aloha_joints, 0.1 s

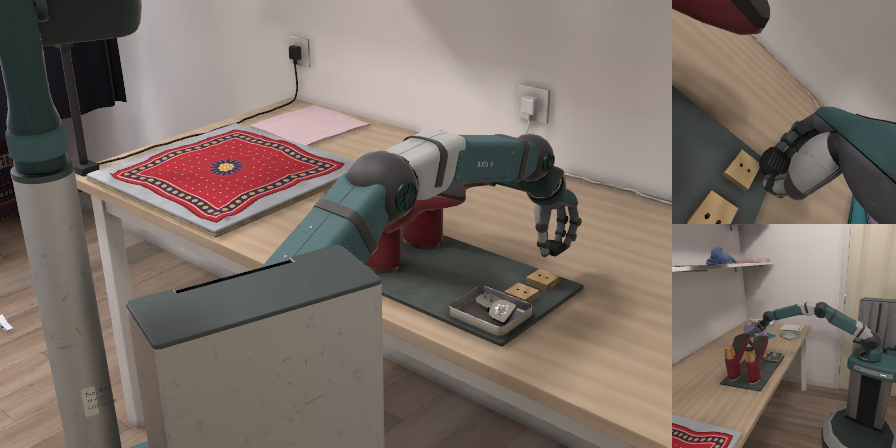R joints 73 53 53 36 0, 300 -724 98, 1 -1 -100, 29 -96 2, 34, tips 15 21 124, 22 70 126, 4 71 126. Torso joints 490. Base. Camera -837 280 852, 81 -40 -43, -46 -89 -4
[1.271, 0.929, 0.922, 0.628, 0.007, 0.36, 0.015, 0.021, 0.124, 0.022, 0.070, 0.126, 0.004, 0.071, 0.126, 0.490, 0.000, 0.000, 0.000]

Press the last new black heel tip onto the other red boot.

[1.288, 0.757, 1.138, 0.485, 0.003, 0.21, 0.016, 0.037, 0.121, 0.020, 0.061, 0.124, 0.004, 0.065, 0.124, 0.490, 0.000, 0.000, 0.000]
